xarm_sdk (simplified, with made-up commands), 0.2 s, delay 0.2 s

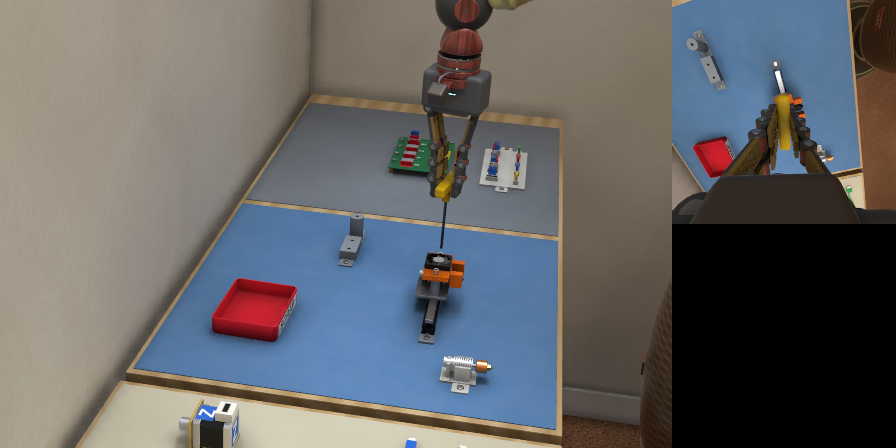R 517 212 197, 0 -1 -100, -100 -2 0, 14. Camera 54 1682 844, 36 -83 -43, -91 -42 4
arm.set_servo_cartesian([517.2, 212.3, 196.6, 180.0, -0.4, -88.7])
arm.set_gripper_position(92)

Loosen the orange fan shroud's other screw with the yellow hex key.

arm.set_servo_cartesian([516.4, 212.3, 192.3, 179.9, -0.2, -133.0])
arm.set_gripper_position(1)
